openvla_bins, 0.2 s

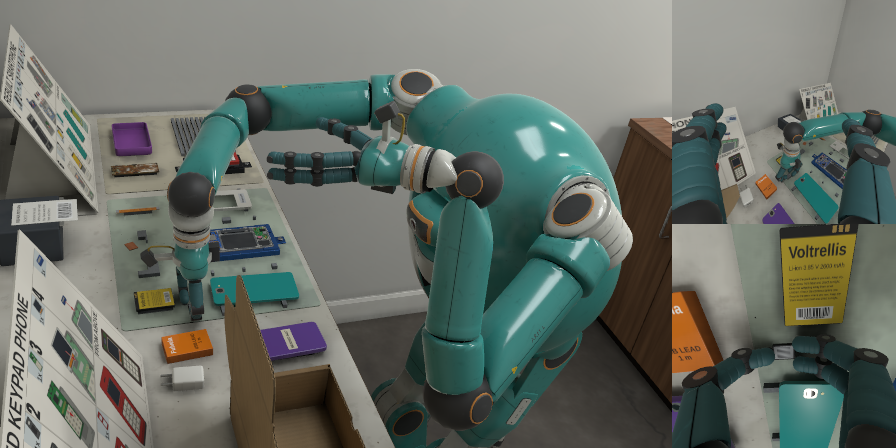R -253 149 1289, -9 84 54, -30 -54 79, 17, tips 0 -18 129, 12 16 131, -12 16 131. L -44 -107 984, -92 -23 32, 39 -47 79, 126, tips 0 75 145, 12 -74 147, -12 -74 147. Base. Camera 846, 10 -84 -54

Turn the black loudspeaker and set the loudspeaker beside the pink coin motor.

128 126 126 128 128 128 27 128 128 128 128 128 128 128 128 128 128 128 128 128 128 128 255 128 128 128 128 128 128 128 128 128 128 128 128
